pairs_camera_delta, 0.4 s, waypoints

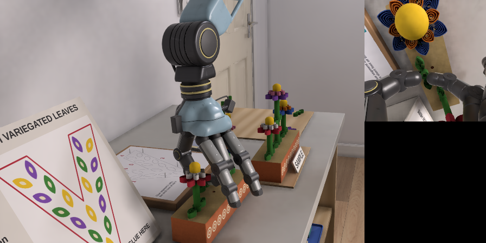R 48 122 868, 11 96 25, 65 12 -75, 7, tips 0 -18 158, 30 106 171, 0 13 160, -30 105 171. Camera 442, -7 -95 -29

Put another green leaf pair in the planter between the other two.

position x=+12 y=+6 z=-6 rotation rx=+0.0 ry=+0.0 rz=+0.1 grip=-7 thumb thumb_x=+0 thumb_y=+2 thumb_z=-1 index index_x=+0 index_y=+0 index_z=+0 middle middle_x=+0 middle_y=-5 middle_z=-3 ring ring_x=+0 ring_y=+0 ring_z=+0
